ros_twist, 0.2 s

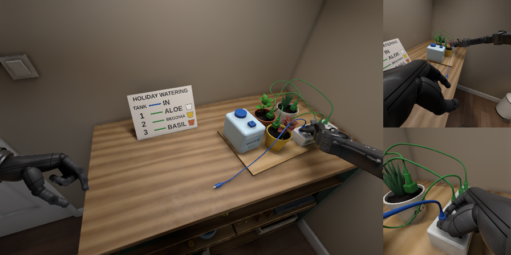R 655 -547 78, 70 25 -67, 42 -90 9, 1, tips 16 31 104, 14 51 105, 5 38 53, -9 36 47, -19 35 43. L 304 202 300, -49 -59 -64, -77 64 0, 14, tips 13 -20 104, 13 -58 105, 5 -36 62, -8 -34 56, -18 -33 50. Base. Head -5 43. Camera 132 -4 613, 73 -6 -68, -8 -100 0

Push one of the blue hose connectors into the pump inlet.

right_twist: {linear: {x: 0.000, y: 0.001, z: 0.003}, angular: {x: 0.03, y: -0.01, z: 0.00}}
right_gripper: {position: 0.000}
right_thumb: {thumb_x: -0.008, thumb_y: -0.011, thumb_z: 0.006}
right_index: {index_x: 0.000, index_y: 0.000, index_z: 0.000}
right_middle: {middle_x: 0.000, middle_y: 0.000, middle_z: 0.000}
right_ring: {ring_x: 0.000, ring_y: 0.000, ring_z: 0.000}
right_little: {little_x: 0.000, little_y: 0.000, little_z: 0.000}
left_twist: {linear: {x: 0.000, y: 0.000, z: 0.000}, angular: {x: 0.00, y: 0.00, z: 0.00}}
left_gripper: {position: 0.014}
left_thumb: {thumb_x: 0.000, thumb_y: 0.000, thumb_z: 0.000}
left_index: {index_x: 0.000, index_y: 0.000, index_z: 0.000}
left_middle: {middle_x: 0.000, middle_y: 0.000, middle_z: 0.000}
left_ring: {ring_x: 0.000, ring_y: 0.000, ring_z: 0.000}
left_little: {little_x: 0.000, little_y: 0.000, little_z: 0.000}
cmd_vel: {linear: {x: 0.000, y: 0.000}, angular: {z: 0.00}}
head: {pan: 0.00, tilt: 0.00}
